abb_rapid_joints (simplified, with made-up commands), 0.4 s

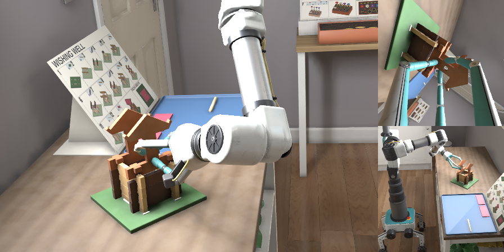R joints 104 -14 -132 99 68 -107 160, 606 17 931, 66 -64 -38, 26 -28 92, 25, tips 0 -17 198, 19 7 199, -18 7 199. Torso joints 331. Base. Camera 315 948 1383, 20 -90 -38, -98 -18 -10
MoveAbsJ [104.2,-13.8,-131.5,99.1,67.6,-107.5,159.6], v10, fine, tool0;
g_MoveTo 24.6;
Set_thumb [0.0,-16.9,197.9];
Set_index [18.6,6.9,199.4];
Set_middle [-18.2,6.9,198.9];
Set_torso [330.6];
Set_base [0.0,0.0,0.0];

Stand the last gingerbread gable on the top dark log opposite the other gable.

MoveAbsJ [103.6,-14.2,-131.6,98.2,67.8,-107.6,159.6], v10, fine, tool0;
g_MoveTo 10.0;
Set_thumb [0.0,-16.7,198.0];
Set_index [10.5,6.2,197.3];
Set_middle [-10.8,5.8,196.9];
Set_base [0.0,-0.1,0.0];
